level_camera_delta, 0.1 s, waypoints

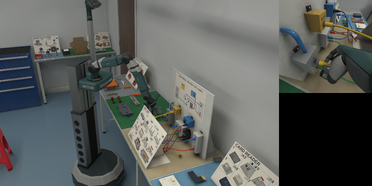R 209 1100 1794, 48 78 40, 33 27 -91, 2, tips 17 35 106, 18 58 109, 6 45 63. Base. Camera 2063, 0 44 90, 100 0 0

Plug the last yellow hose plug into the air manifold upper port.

R502500501499500501498t503521487i505478484m500500500
